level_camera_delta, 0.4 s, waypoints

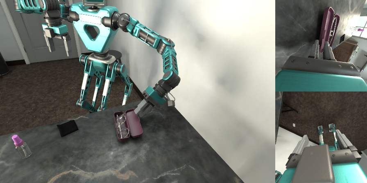R -355 321 713, 0 100 0, -94 0 34, 94. L 43 497 493, -63 70 -34, -69 -70 -17, 19. Camera 542, 4 61 79, 100 -7 0

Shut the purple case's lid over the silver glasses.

R500500500 L487517497501501500500
